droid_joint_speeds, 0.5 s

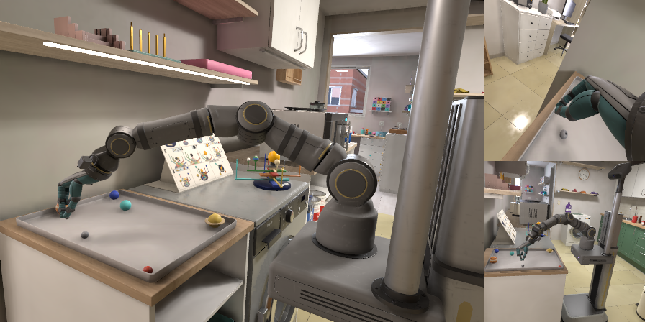R joints -7 59 39 56 -47 35 49, 638 320 80, -3 33 -94, 100 10 0, 0, tips 12 34 104, 14 43 105, 5 37 58. Torso joints 526. Base. Camera -24 698 348, 46 -87 -18, -88 -48 5

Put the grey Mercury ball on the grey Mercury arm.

[-0.45, 0.06, -0.35, -0.32, -0.41, 0.52, -0.48, 0.92, -0.002, -0.021, 0.002, -0.005, 0.023, 0.002, 0.000, 0.000, 0.008, 0.000, 0.000, 0.000, 0.000]
